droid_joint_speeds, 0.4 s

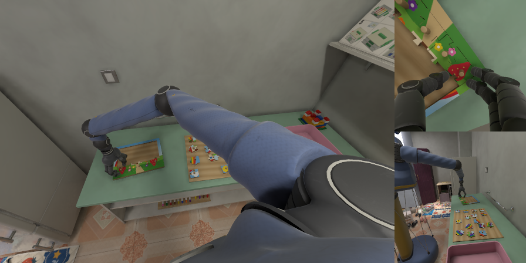R joints 78 2 -108 62 -68 -3 27, 834 117 34, 1 0 -100, -57 82 -1, 42, tips 0 -36 176, 15 32 177, -15 25 177. Torso joints 824. Base. Head -31 45. Camera 129 -44 902, 60 -36 -71, -51 -86 0

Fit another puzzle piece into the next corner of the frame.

[0.06, 0.07, 0.04, 0.13, -0.06, 0.00, 0.04, 0.78, 0.000, 0.013, -0.001, 0.000, -0.009, 0.000, 0.000, 0.000, 0.000, 0.000, 0.000, 0.000, 0.000, 0.00, 0.00]
